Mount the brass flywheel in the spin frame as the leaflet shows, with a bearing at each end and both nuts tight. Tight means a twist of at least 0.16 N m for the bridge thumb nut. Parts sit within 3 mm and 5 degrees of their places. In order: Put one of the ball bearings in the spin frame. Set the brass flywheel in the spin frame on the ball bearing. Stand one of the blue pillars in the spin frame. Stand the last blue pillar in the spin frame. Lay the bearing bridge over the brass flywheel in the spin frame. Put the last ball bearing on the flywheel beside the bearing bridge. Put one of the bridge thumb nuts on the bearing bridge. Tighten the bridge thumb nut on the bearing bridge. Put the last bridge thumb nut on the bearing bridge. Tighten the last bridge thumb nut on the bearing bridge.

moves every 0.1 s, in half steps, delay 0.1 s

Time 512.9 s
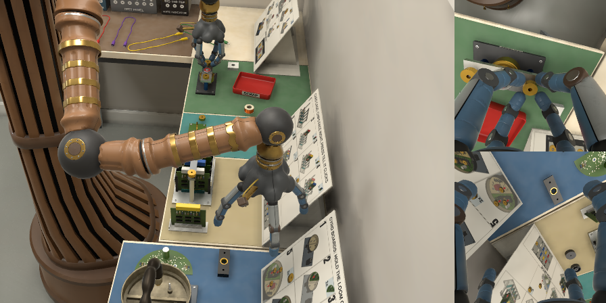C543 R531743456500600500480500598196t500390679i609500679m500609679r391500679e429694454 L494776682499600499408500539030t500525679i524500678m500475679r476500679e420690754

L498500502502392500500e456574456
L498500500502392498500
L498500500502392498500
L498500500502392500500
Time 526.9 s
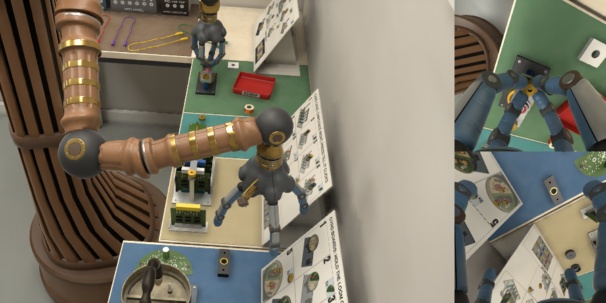C543 R531743456500600500480500598196t500390679i609500679m500609679r391500679e429694454 L494776682500600500542500591017t500518678i519500677m499481678r482501678e446655759

L498496502500544500500
L498496502500550500500
L498496502500548500500e531462491
L498496502500548500500i474504483m504529480r527496482
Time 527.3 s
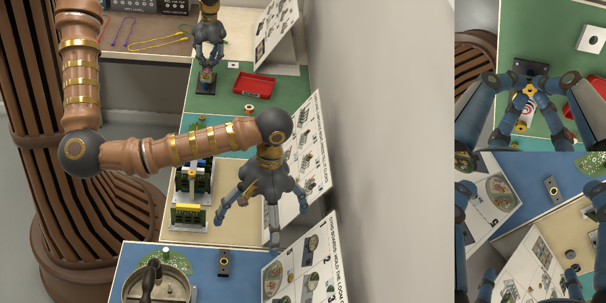C543 R531743456500600500480500598196t500390679i609500679m500609679r391500679e429694454 L494776682500600500567500574017t500518678i518498677m497481678r482503678e452648758

L496496502500550500500
L496496502500550500500t500481489i475508484m507529481r527493483
L498496502500550500500m509528481r527491483
L498496500500550500500i476510485m511528481r527490483e506496497
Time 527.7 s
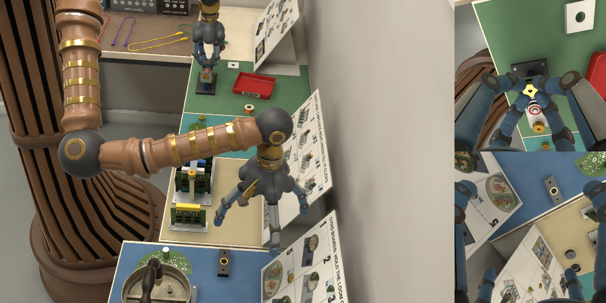C543 R532743456500600500480500598196t500390679i609500679m500609679r391500679e429694454 L494777682500600500590500544016t500518678i517495677m494482677r482505678e457642755

L496496502500546500500i476512485m512528481r527488483e496506502
L496496504498528500500t499482489i474515483r524487484
Lt499482488i474516482m513528481r524485484
hold
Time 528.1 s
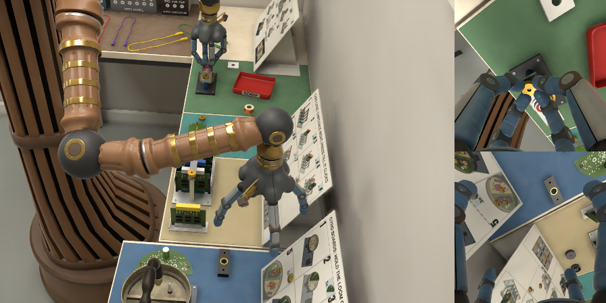C543 R531743456500600500480500598196t500390679i609500679m500609679r391500679e429694454 L494776681500600499598500518015t500517678i518493677m494483677r484506677e457642756

Lt499481488i473518482m515527481r524484484
L498500502
Lt499481489i473519482m516527481r523482484
hold
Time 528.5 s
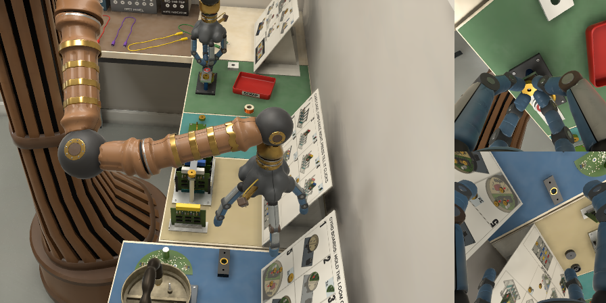C543 R531743456500600500480500598196t500390679i609500679m500609679r391500679e429694454 L494777681500600499598500519015t500517678i519495677m496483677r484504677e457642755

Lt499481488i472519481
Lt499483490i473510483m511524484r520488487
L502500504t500491495i489504494m503510495r503508499
Lt500498499i502496501m493497503r487517509
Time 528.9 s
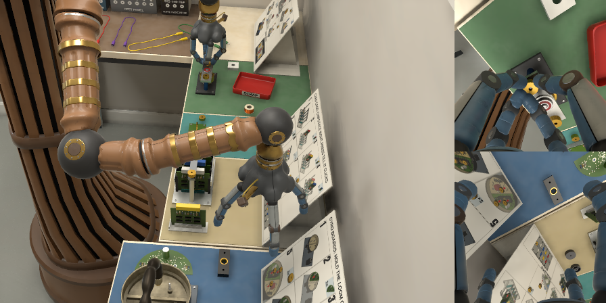C543 R531743456500600500480500598196t500390679i609500679m500609679r391500679e429694454 L494776682500600500598500519014t500520679i518503677m510486675r497485669e456642756

Lt500501500i508489504m490488507r485519509
Lt500502500i508490503m491487506r485519508
Li503496501
Li501498500r486516507
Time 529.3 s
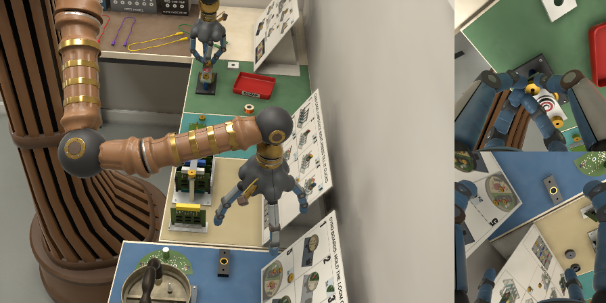C543 R531743457500600500480500598196t500390679i609500679m500609679r391500679e429694454 L493776682499600500598501518021t500522680i520498678m507482677r493486670e456642756

Lt500497498m497500500r485518508
Lt500497498m496500500r484519508
L500498504t500501499i502499500m494498500r490510504
L496492504i502500500m496498500r498501501
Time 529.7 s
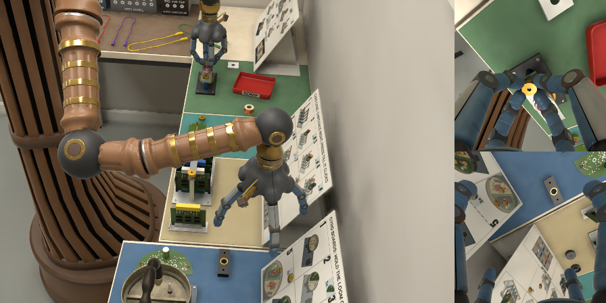C543 R531743456500600500480500598196t500390679i609500679m500609679r391500679e429694454 L494776681500600500598500518022t500520678i522496678m503479678r478504678e457642755

L496492504m495500500r503497499
Lt500502500i501501500m498500500r503496498
Lt500502500i501502500m500499500r501496499
Lt500502501i501503501m502498501r499497500
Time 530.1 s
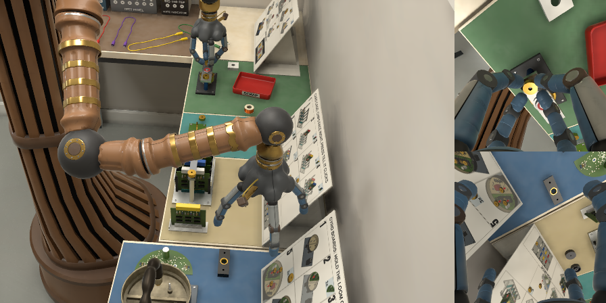C543 R531743456500600500480500598196t500390679i609500679m500609679r391500679e429694454 L494775682500600499598500519026t500523678i524496678m497477678r477503678e456641756

Li501503501m503498501r498498501
Lt500501501m502498501
hold
hold
Lr499499500
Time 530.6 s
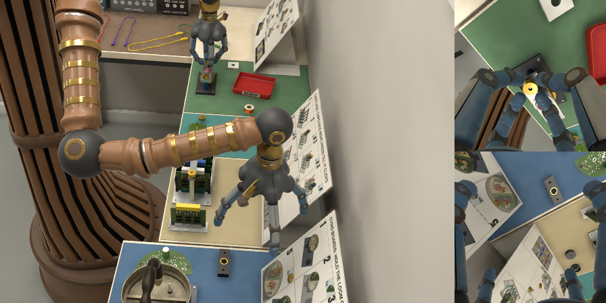C543 R531743456500600500480500598196t500390679i609500679m500609679r391500679e429694454 L494775682500600499598500519030t500525679i525499679m500475679r476501678e456641756

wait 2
L498482502t500505500i505501500m500495500r495500500
L500460500t500510500i510501500m500490500r490500500
L510440501
L522430500
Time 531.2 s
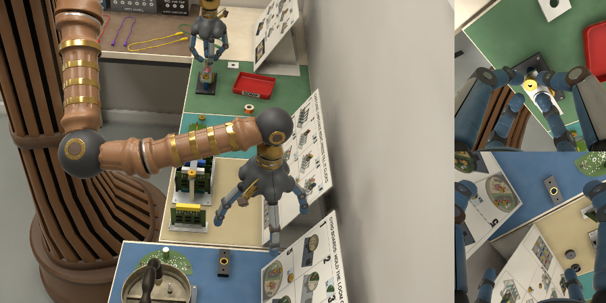C543 R531743456500600500480500598196t500390679i609500679m500609679r391500679e429694454 L495770682500600499598500519043t500532679i530500679m500469678r470500678e456635757

L530428501
L530434499
L524450500
L514466501
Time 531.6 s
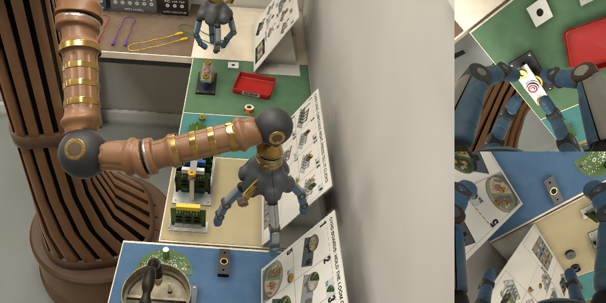C543 R531743456500600500480500598196t500390679i609500679m500609679r391500679e429694454 L501755682500600499598500519050t500535679i535500679m500465679r465500678e457625756

L506484503
hold
hold
L498498500
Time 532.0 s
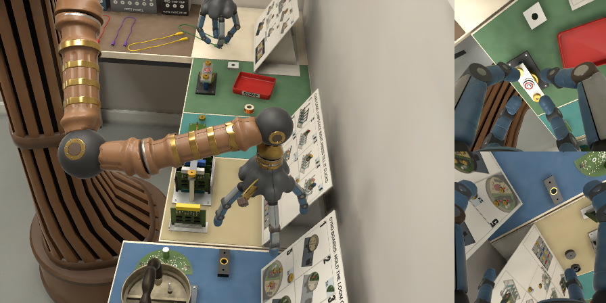C543 R531743456500600500480500598196t500390679i609500679m500609679r391500679e429694454 L503752682500600499598500519050t500535679i535500679m500465679r465500679e457623756

hold
hold
hold
hold
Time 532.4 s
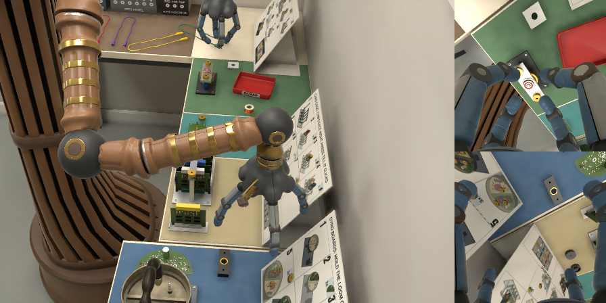C543 R531743456500600500480500598196t500390679i609500679m500609679r391500679e429694454 L503751682500600499598500519050t500535679i535500679m500465679r465500679e457623756

hold
hold
hold
hold
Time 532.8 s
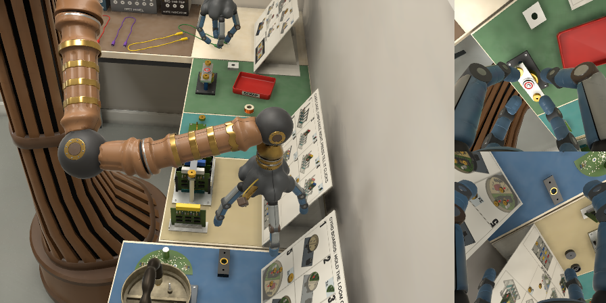C543 R531743456500600500480500598196t500390679i609500679m500609679r391500679e429694454 L503751682500600499598500519050t500535679i535500679m500465679r465500679e457623756

hold
hold
hold
hold
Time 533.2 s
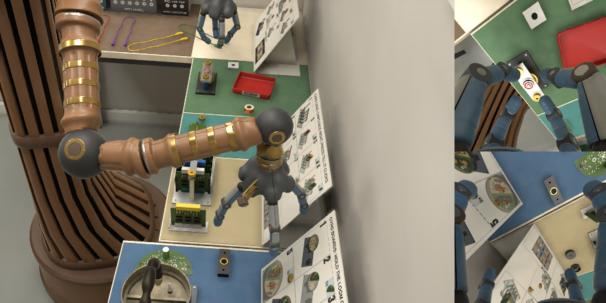C543 R531743456500600500480500598196t500390679i609500679m500609679r391500679e429694454 L503751682500600499598500519050t500535679i535500679m500465679r465500679e457623756

done
